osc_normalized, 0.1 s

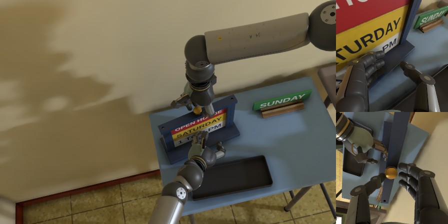R 601 -93 226, 3 2 -100, 100 9 3, 29, tips 0 -23 144, 23 23 146, 0 23 146, -23 23 146. L 543 -95 55, 44 -65 -62, -83 -56 0, 34, tips 0 27 145, 23 -25 146, 0 -25 146, -23 -25 146. Camera 166 174 1187, 44 -16 -88, -53 -84 -11

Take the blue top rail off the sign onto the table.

[-0.005, -0.001, -0.011, 0.000, 0.000, 0.000, 0.62, 0.000, 0.012, -0.004, 0.000, 0.000, 0.000, 0.000, 0.000, 0.000, 0.000, 0.000, 0.000, 0.002, 0.002, -0.017, 0.000, 0.000, 0.000, 0.45, 0.000, 0.000, 0.000, 0.000, 0.000, 0.000, 0.000, 0.000, 0.000, 0.000, 0.000, 0.000]
